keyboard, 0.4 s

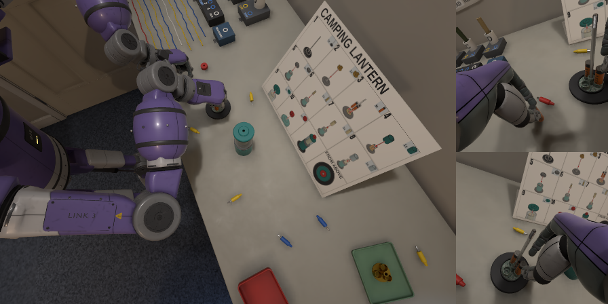R -89 592 370, -2 98 21, 100 0 7, 10, tips 15 29 124, 15 65 125, 6 43 75, -10 40 66. L -189 620 466, 15 98 -15, -74 1 -68, 1, tips 15 -36 124, 16 -60 125, 7 -45 63, -10 -42 56. Base. Camera 681, -7 94 32, 100 8 0

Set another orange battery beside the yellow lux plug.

R> f23 w6 x2 thumb 0 2 0 index 0 -3 0 L> a1 s2 i1 x1 thumb 2 0 1 ring 0 -1 0
